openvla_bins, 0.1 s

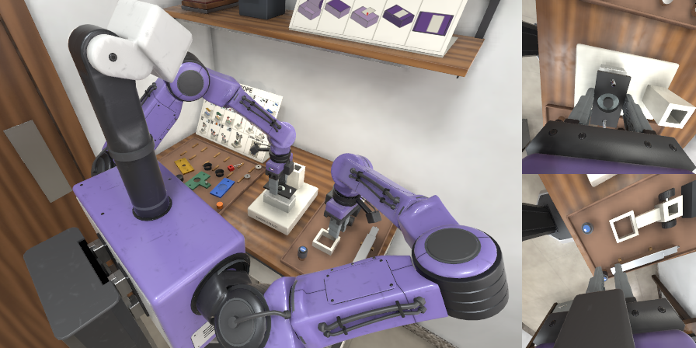R 211 153 813, 0 77 64, 72 -45 53, 22. L 60 41 1018, 0 76 65, 55 -54 63, 51. Base. Camera 812, 0 -77 -64

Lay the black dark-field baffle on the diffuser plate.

128 128 128 128 128 128 60 128 131 130 128 128 128 111 128 128 128
